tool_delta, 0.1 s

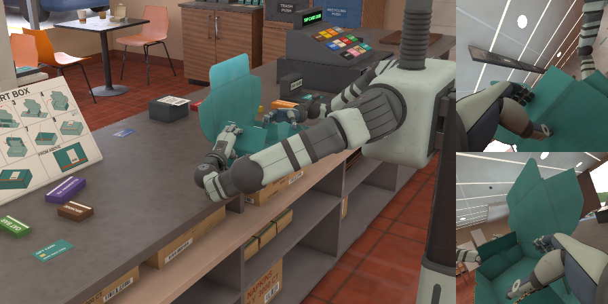R 167 625 1702, -23 18 -96, -96 -23 19, 81, tips 13 -11 103, 18 89 104, 3 89 105, -11 90 102. L 21 613 1503, 38 38 84, -13 92 -36, 61, tips 12 -2 104, 17 -75 105, 3 -75 105, -10 -75 102. Base. Camera 1654, -1 39 92, 100 2 0

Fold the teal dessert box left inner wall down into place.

R499500500500501500500t500500500i500499500m500500500r499499500 L502497503493508507505t501503501i500499500m500499500r500499500 B500500500
